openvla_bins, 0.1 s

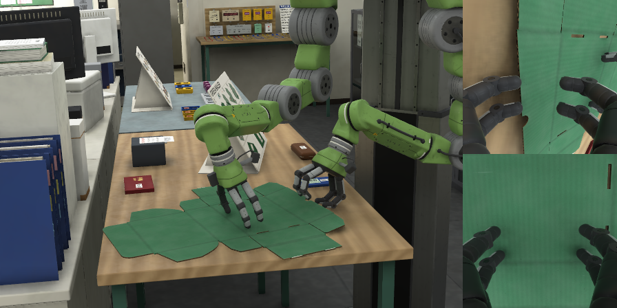R 29 148 1696, 31 88 36, 41 22 -89, 100, tips 18 -58 147, 18 58 147, -18 59 146, -18 -58 146. L 207 126 1737, -46 89 0, -79 -40 -47, 42, tips 18 30 130, 18 -29 130, -18 -29 129, -18 30 131. Base. Camera 605, -4 -97 -26

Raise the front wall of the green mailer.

128 128 128 128 128 128 202 128 128 128 128 128 128 128 128 128 128 128 128 128 127 128 127 127 131 56 128 128 128 128 128 128 128 128 128 128 128 128 128 128 128
